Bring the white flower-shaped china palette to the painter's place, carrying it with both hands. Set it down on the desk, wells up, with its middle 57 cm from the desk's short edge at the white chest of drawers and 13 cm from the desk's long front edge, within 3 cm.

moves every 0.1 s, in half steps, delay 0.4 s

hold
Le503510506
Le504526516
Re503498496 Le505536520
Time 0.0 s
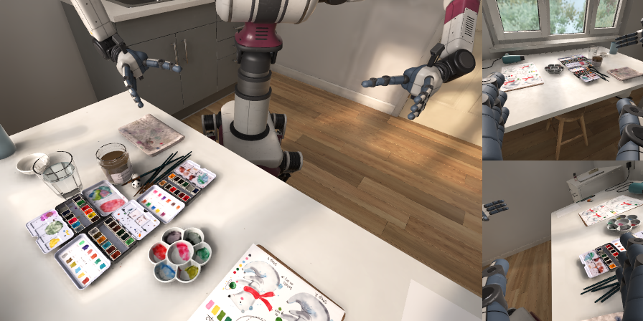C544 R447584417575518436434530432126t500425645i523574647m500574647r477574647e404496435 L602575396412517456456506590126t500576645i523426647m500426647r477426647e668521487

Le502532518
Le500526514
Le500524512
hold
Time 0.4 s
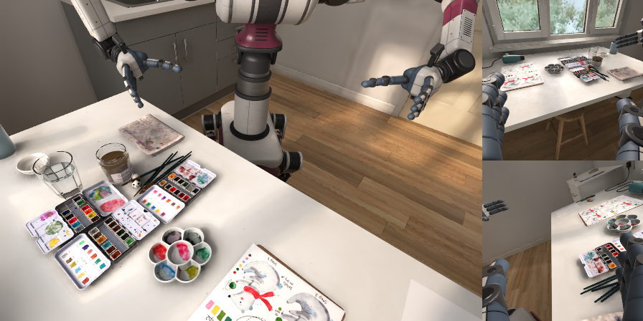C544 R447584417575518436434530432126t500425645i523574647m500574647r477574647e405497434 L602575396412517456456506590126t500576645i523426647m500426647r477426647e669525489

Le499514508
hold
Le499514506
hold
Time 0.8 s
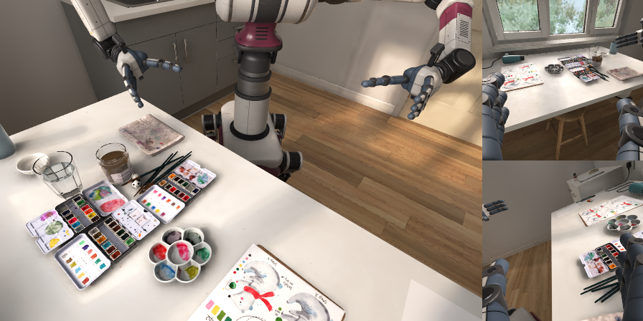C544 R447584417575518436434530432126t500425645i523574647m500574647r477574647e405496434 L602575396412517456456506590126t500576645i523426647m500426647r477426647e669530492

Le499510504
Re493498507 Le497512506
hold
Le499508504
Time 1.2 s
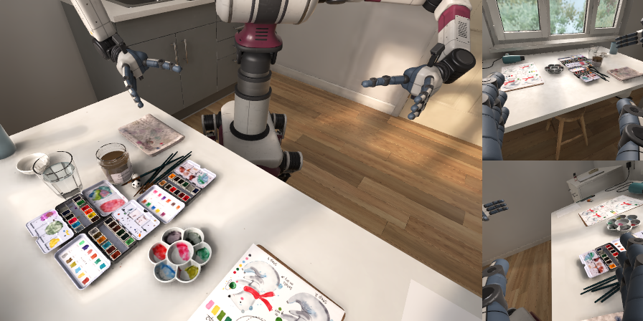C544 R447584417574518436434530432126t500425645i523574647m500574647r477574647e405497434 L602575396412517456456506590126t500576645i523426647m500426647r477426647e670532493

hold
R501500496t500505500i500495500m500495500r500495500 L498500496t500495500i500505500m500505500r500505500e498508502
R503500490499502504500t500512500i500488500m500488500r500488500 L489498493504498499500t500488500i500512500m500512500r500512500e498506498
R507504477499506508500 L479502491510496501500t500488500i500512500m500512500r500512500
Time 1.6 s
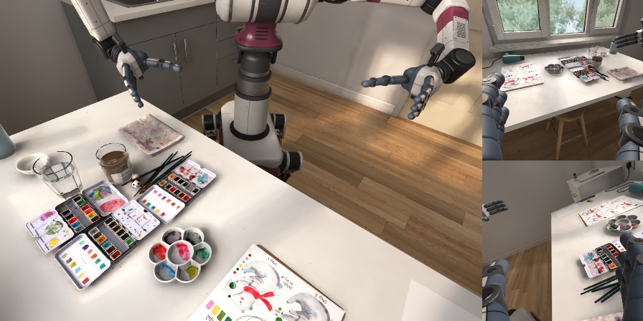C544 R447584417575518436434530432126t500425645i523574647m500574647r477574647e404496435 L602575396412517455456506590126t500576645i523426647m500426647r477426647e669534494

R512508454500512516500t500510499i500490499m500490499r500490499 L463502479516492500500t500490500i500511500m500511500r500511500
R518512433499518522500t500507499i500489499m500489499r500489499 L448502468524488499500t500493500i500511500m500511500r500511500
R522512421500522528500t500506500i500489500m500489500r500489500 L435504462530484498500t500494500i500511500m500511500r500511500
R521510415504522530500t500506500i500488500m500488500r500488500 L428504459532484498500t500494500i500511500m500511500r500511500
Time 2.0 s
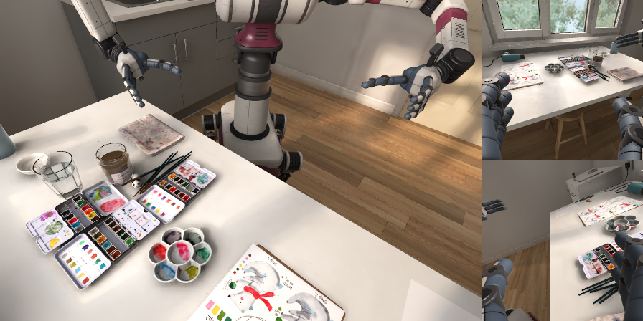C544 R448585414573520434431528433112t500434646i523563647m500563647r477563647e405495434 L600575395413518455455503589112t500566645i523436647m500436647r477436647e669535493

R521504413508522529500t500507500i500487500m500487500r500487500 L428502457532484498500t500493500i500511500m500511500r500511500
R519502411512522529500t500508500i500488500m500488500r500488500 L428502457532482498500t500492499i500511500m500511500r500511500
R515498413518522528500t500509499i500488500m500488500r500488500 L426502459532482500500t500491499i500511500m500511500r500511500
R514496418521522525500t500510499i500488500m500488500r500488500 L426502457534484500500t500491500i500512500m500512500r500512500
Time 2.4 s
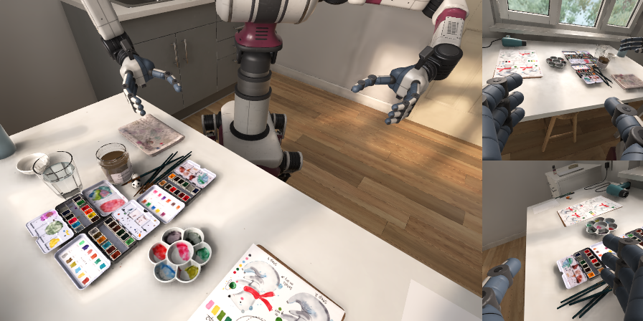C544 R452588395555535424417512445090t500442645i523549647m500549647r477549647e413489431 L585576386418531451445483582090t500558646i523450647m500450647r477450647e668535484

R510496422525520521500t500510500i500488500m500488500r500488500 L428502457534484498500t500490500i500512500m500512500r500512500
R507496429530516516500t500510500i500488500m500488500r500488500 L430502457534482498500t500490500i500512500m500512500r500512500
R505494433532514514500t500511500i500488500m500488500r500488500 L430502457534482498500t500490500i500512500m500512500r500512500
R504494439534512512500t500512500i500488500m500488500r500488500 L428502457532482498500t500489500i500513500m500513500r500513500
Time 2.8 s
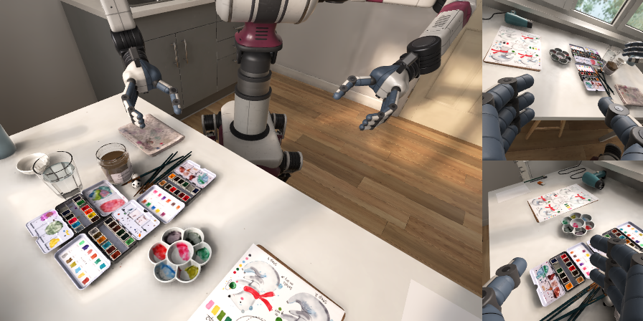C544 R454588379537552423409503458070t500450645i523537647m500537647r477537647e432478426 L570577378424542451437467570071t500550645i523462647m500462647r477462647e662525464

R503494443537508507500t500512500i500488500m500488500r500488500 L428504457532482498500t500488500i500513500m500513500r500513500
R499492448539506503500t500512500i500495500m500495500r500495500 L426504457532484498500t500488500i500506500m500506500r500506500
R498492450536504501500t500512500i500495500m500495500r500495500 L424502457532484498500t500488500i500506500m500506500r500506500
R494490450536502499500t500512500 L426504457534484498500t500487500
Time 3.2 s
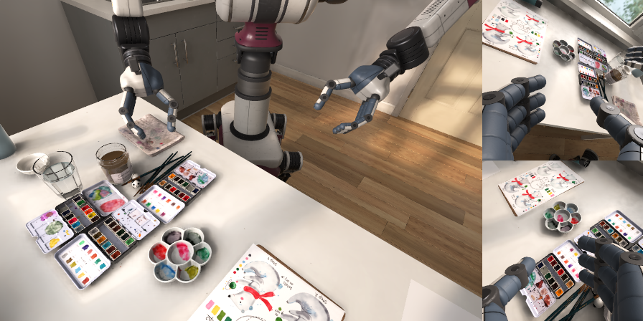C544 R456588365523572435405502468044t500461645i523523647m500523647r477523647e446471428 L555577368430555453428453551046t500540645i523476647m500476647r477476647e645506444

R492488455538500497500t500512500 L426504455534484498500t500487500e385470452
R493486461537498493500t500504499i500497499m500497499r500497499 L426502455532484498500t500495499i500504499m500504499r500504499e388484458
R499488462537496491500t500513495i500492497m500492497r500492497 L428502457532482498500t500487495i500508497m500508497r500508497
R499488464535494489500t500502500i500499500m500499500r500499500 L430504457532482498500t500496499i500502499m500502499r500502499
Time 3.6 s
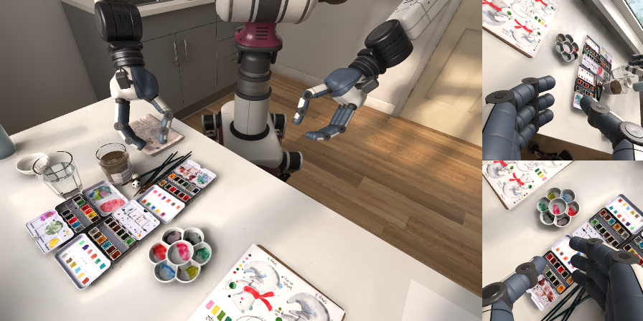C544 R456586353521587456404509473024t500474645i523516647m500516647r477516647e422480432 L539579359437567461423443529025t500527645i523484647m500484647r477484647e621495430

R499488464534494485500t500510497i500496499m500496499r500496499 L428504455532484498500t500489497i500504499m500504499r500504499
R498490466534492485500t500499502i500504501m500504501r500504501 L428504457530484498500t500501502i500496501m500496501r500496501
R498490468530492486500t500503500i500499500m500499500r500499500 L434504458528486498500e414556477
R501490474525492487500t500497502i500503501m500503501r500503501 L443502463524488499500
